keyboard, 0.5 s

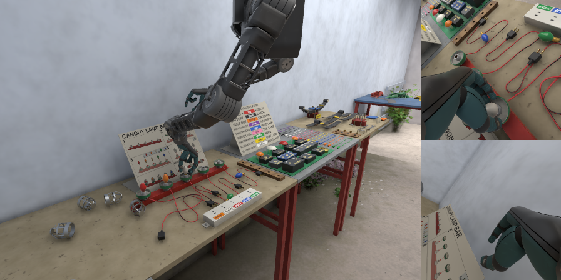R -115 261 1326, -57 81 -13, -79 -58 -19, 16, tips 15 25 125, 15 69 126, 7 44 74, -10 40 66. L -125 505 1056, -28 94 -18, -81 -34 -48, 35, tips 15 -21 125, 24 -71 125, 6 -72 125, -10 -40 65. Base. Camera 588, -1 32 95, 100 2 0

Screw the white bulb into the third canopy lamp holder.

L> a2 w2 q53
